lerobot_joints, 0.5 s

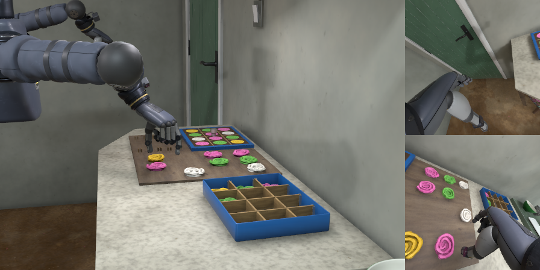R joints 91 49 -106 132 47 -97 122, 449 -209 79, 2 1 -100, 81 -58 1, 43, tips 15 7 125, 15 87 126, 6 43 74, -10 40 66, -22 40 59. L joints 67 107 -47 126 80 -79 51, 380 480 265, 0 0 -100, -88 -48 0, 96, tips 15 12 123, 21 -106 124, 4 -106 125, -13 -107 122, -28 -104 102. Torso joints 640. Base. Camera 148 -1454 436, 31 92 -24, 95 -32 0
{"right_j1.pos": 91.3, "right_j2.pos": 49.1, "right_j3.pos": -106.2, "right_j4.pos": 132.4, "right_j5.pos": 47.3, "right_j6.pos": -96.9, "right_j7.pos": 121.7, "right_grip.pos": 45, "right_thumb_x.pos": 14.9, "right_thumb_y.pos": 6.6, "right_thumb_z.pos": 124.6, "right_index_x.pos": 15.0, "right_index_y.pos": 86.9, "right_index_z.pos": 125.5, "right_middle_x.pos": 6.2, "right_middle_y.pos": 43.2, "right_middle_z.pos": 73.7, "right_ring_x.pos": -10.0, "right_ring_y.pos": 40.2, "right_ring_z.pos": 66.2, "right_little_x.pos": -21.6, "right_little_y.pos": 39.6, "right_little_z.pos": 59.0, "left_j1.pos": 67.3, "left_j2.pos": 107.3, "left_j3.pos": -47.0, "left_j4.pos": 126.0, "left_j5.pos": 79.6, "left_j6.pos": -79.5, "left_j7.pos": 51.3, "left_grip.pos": 100, "left_thumb_x.pos": 15.1, "left_thumb_y.pos": 12.0, "left_thumb_z.pos": 123.1, "left_index_x.pos": 21.1, "left_index_y.pos": -105.7, "left_index_z.pos": 124.2, "left_middle_x.pos": 4.0, "left_middle_y.pos": -106.2, "left_middle_z.pos": 125.3, "left_ring_x.pos": -12.5, "left_ring_y.pos": -106.9, "left_ring_z.pos": 121.5, "left_little_x.pos": -28.1, "left_little_y.pos": -104.4, "left_little_z.pos": 102.2, "t1.pos": 639.7, "forward.pos": 0.0, "left.pos": 0.0, "turn_left.pos": 0.0}

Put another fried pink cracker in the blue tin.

{"right_j1.pos": 88.5, "right_j2.pos": 40.5, "right_j3.pos": -106.1, "right_j4.pos": 132.0, "right_j5.pos": 46.8, "right_j6.pos": -99.4, "right_j7.pos": 123.6, "right_grip.pos": 45, "right_thumb_x.pos": 14.8, "right_thumb_y.pos": 6.5, "right_thumb_z.pos": 124.6, "right_index_x.pos": 15.1, "right_index_y.pos": 87.1, "right_index_z.pos": 125.5, "right_middle_x.pos": 6.2, "right_middle_y.pos": 43.5, "right_middle_z.pos": 73.5, "right_ring_x.pos": -10.0, "right_ring_y.pos": 40.2, "right_ring_z.pos": 66.2, "right_little_x.pos": -21.4, "right_little_y.pos": 39.6, "right_little_z.pos": 59.1, "left_j1.pos": 67.4, "left_j2.pos": 107.3, "left_j3.pos": -47.0, "left_j4.pos": 125.9, "left_j5.pos": 79.6, "left_j6.pos": -79.5, "left_j7.pos": 51.2, "left_grip.pos": 100, "left_thumb_x.pos": 15.1, "left_thumb_y.pos": 12.0, "left_thumb_z.pos": 123.1, "left_index_x.pos": 21.1, "left_index_y.pos": -105.7, "left_index_z.pos": 124.2, "left_middle_x.pos": 4.0, "left_middle_y.pos": -106.2, "left_middle_z.pos": 125.3, "left_ring_x.pos": -12.5, "left_ring_y.pos": -106.9, "left_ring_z.pos": 121.5, "left_little_x.pos": -28.1, "left_little_y.pos": -104.4, "left_little_z.pos": 102.2, "t1.pos": 639.5, "forward.pos": 0.0, "left.pos": 0.0, "turn_left.pos": 0.0}
